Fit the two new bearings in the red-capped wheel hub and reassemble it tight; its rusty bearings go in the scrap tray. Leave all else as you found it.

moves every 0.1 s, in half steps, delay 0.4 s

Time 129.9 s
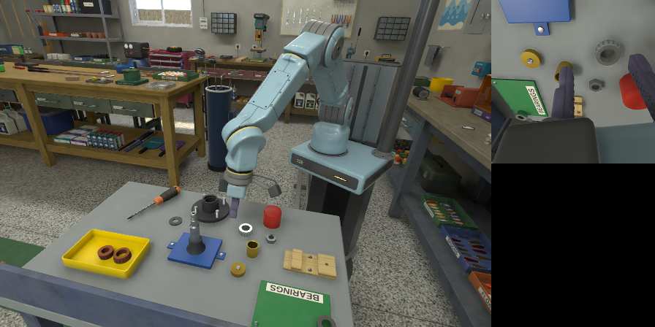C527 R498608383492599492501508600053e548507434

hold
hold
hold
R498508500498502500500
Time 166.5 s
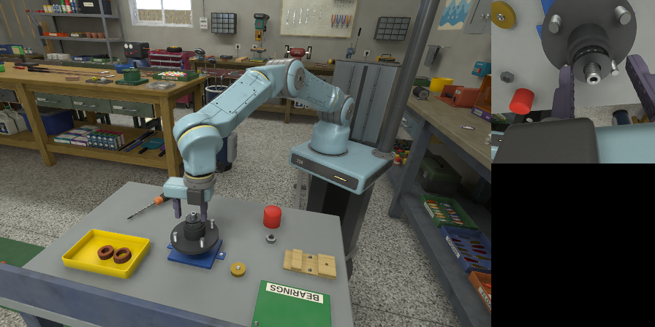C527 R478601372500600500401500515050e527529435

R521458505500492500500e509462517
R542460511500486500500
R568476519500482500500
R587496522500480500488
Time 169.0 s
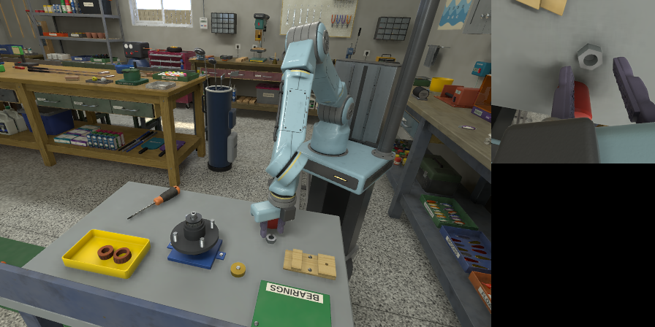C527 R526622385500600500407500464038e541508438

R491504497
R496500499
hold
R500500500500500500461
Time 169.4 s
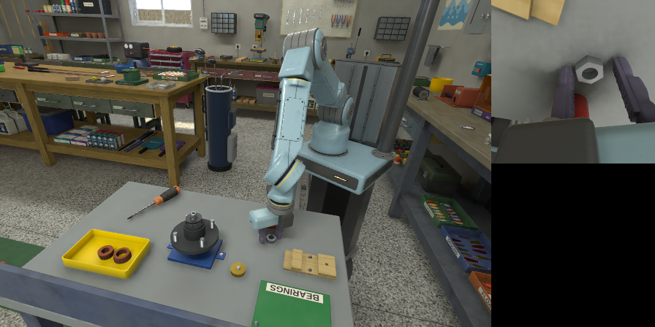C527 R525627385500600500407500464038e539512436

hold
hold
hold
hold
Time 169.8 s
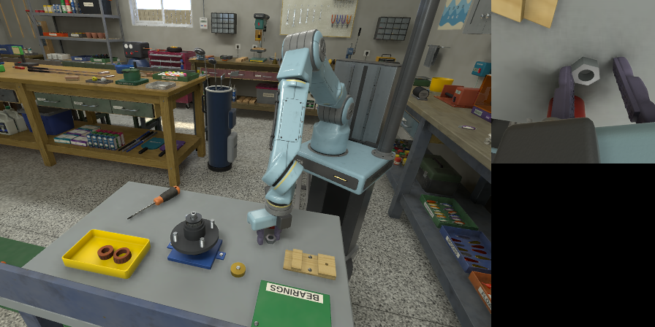C527 R524627385500600500407500463038e539512436

hold
hold
hold
hold
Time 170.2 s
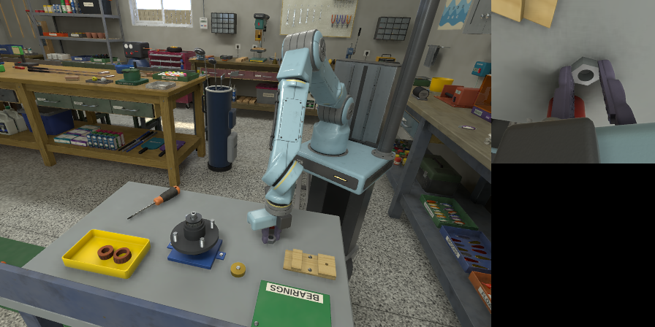C527 R524627385500600500407500463024e539512436

hold
R502500500
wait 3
R500486500500494500500
R498466500500488500500
R488436502500470500500
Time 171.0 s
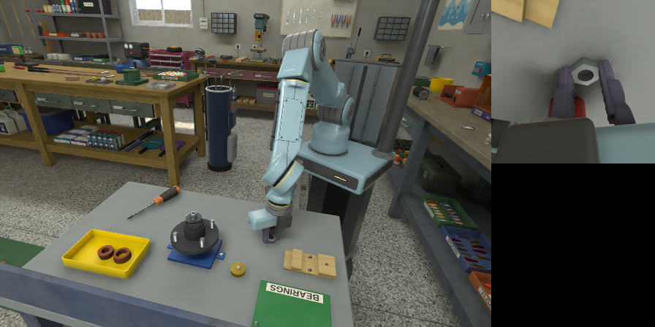C527 R524627385500600500407500463024e539512436

R474416500500452502500
R455410497500444500500
R442416493500442500500
R427426490500442500500
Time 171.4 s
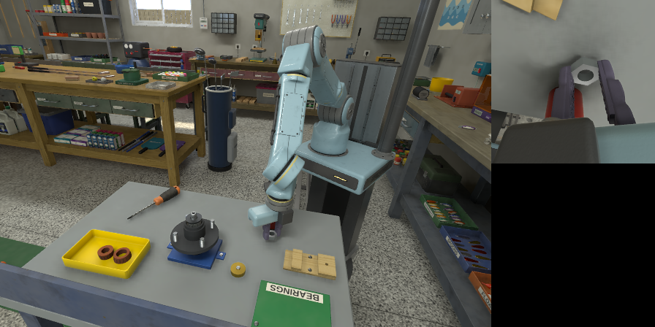C527 R524622385500600500410500457024e539510437

R419436487500442500500
R410448484500442500500
R406458483500444500500
R402468482500444502500
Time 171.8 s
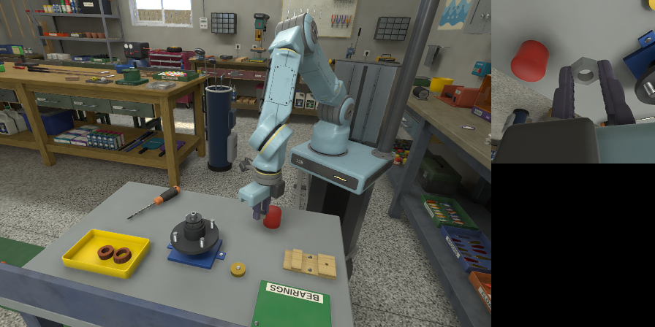C527 R513603384500600500436500423024e535504447

R400480482500444502500
R408496481502446500500
R420512483500452500500
R447522488500466502500
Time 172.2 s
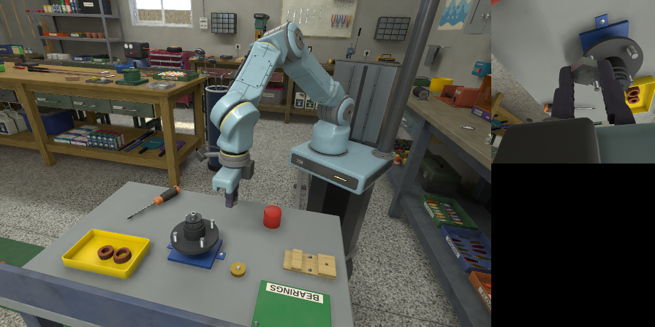C527 R493591380500600499474499403024e527509450

R475522494500480502500
R491512497500490500500
hold
hold
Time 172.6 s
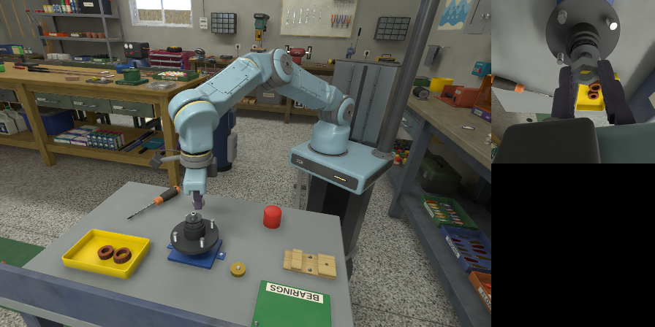C527 R474592376501600500511500401024e520525444

hold
R502510500500500502500
R500520498
R500522498
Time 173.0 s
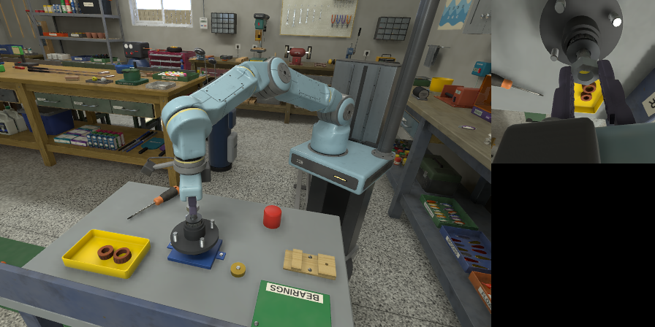C527 R472594376501600500518500402024e519531442

R500518500
hold
R500504498498500500500
hold
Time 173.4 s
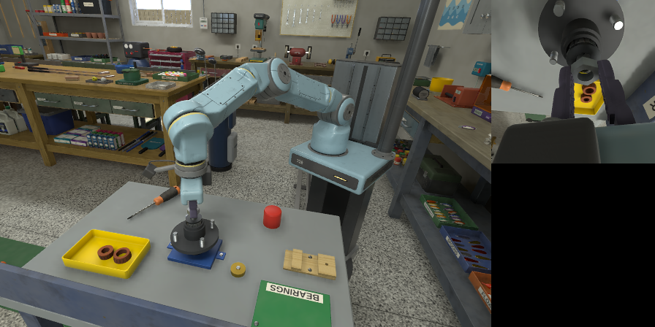C527 R473597376500600500518500402024e519531442

hold
R506502499498540500500
R510502498498582500500e515482491
R510502496498596500500
R509502494498598500500
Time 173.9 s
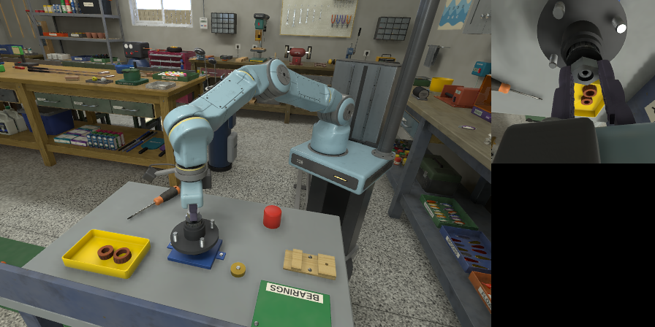C527 R473599376500600500518500402024e518532442

R509502494498600500500
R509502492498600500500
R507502491498602500500
R504502489498604500500
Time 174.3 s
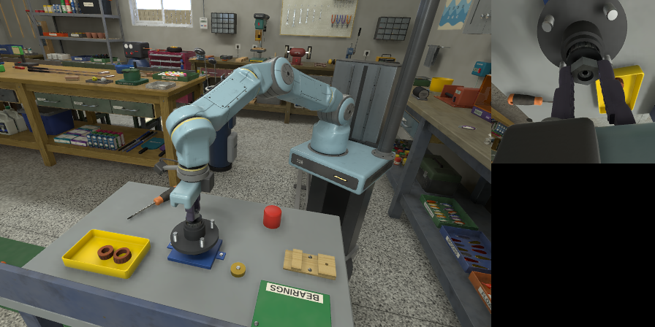C527 R474599376500600501470501405024e521530441

R504502489498606500500
R502502488498608500500
R500502488498606500500
R498502488498606500500
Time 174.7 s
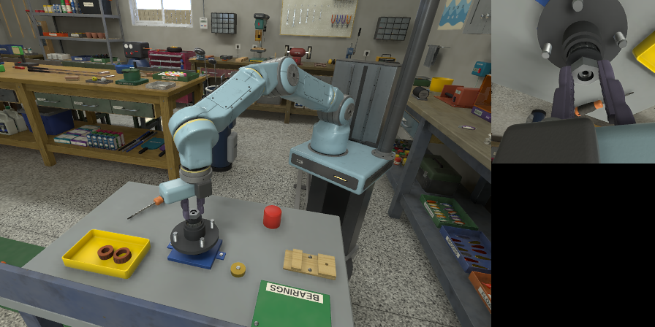C527 R476599374500600501412501453024e524529438

R494502491498608500500
R494502491498606500500
R493502493498606500500
R493502495498596500500
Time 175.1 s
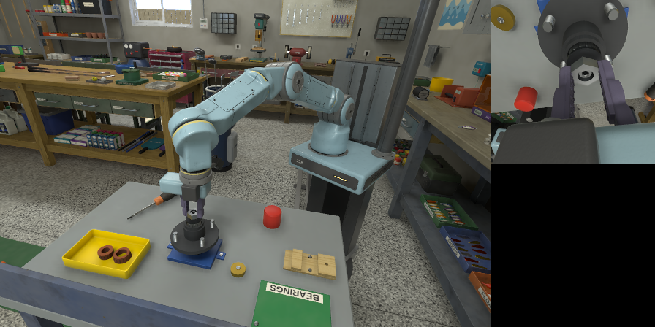C527 R476599372500600501405500530024e526531434

R495502497498560500500
hold
hold
R502502498498500500513
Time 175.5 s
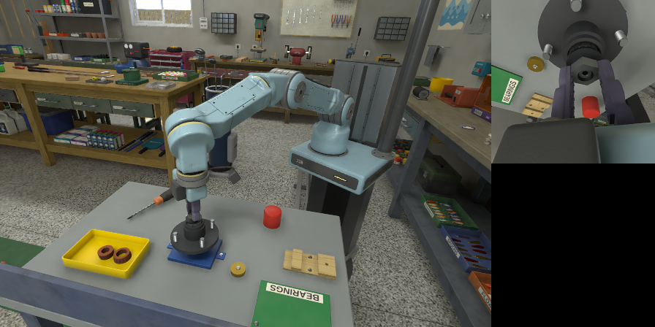C527 R474599370500600501456500590024e528535431

R503502493
R505502491500492500500
R507498495500456500500
R510498500500418500500
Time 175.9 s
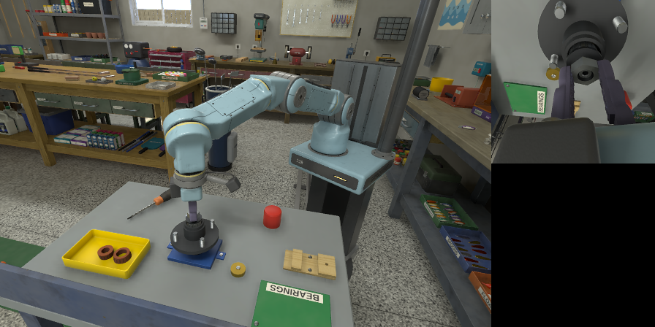C527 R474599370500600501481499598024e528537430

R513498506500400500500
R512502510500396502500
R510500513500398502500
R507498515500398500500
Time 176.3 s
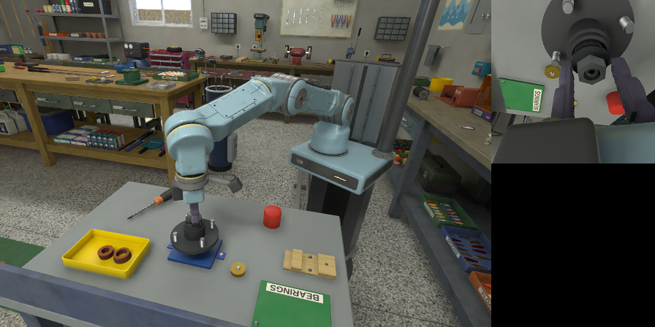C527 R475599369501600501468500595037e528538430

R503500516500396500500
R501502516500396500500e485482529
R499500516500398502500e480486528
R495500517500398502500
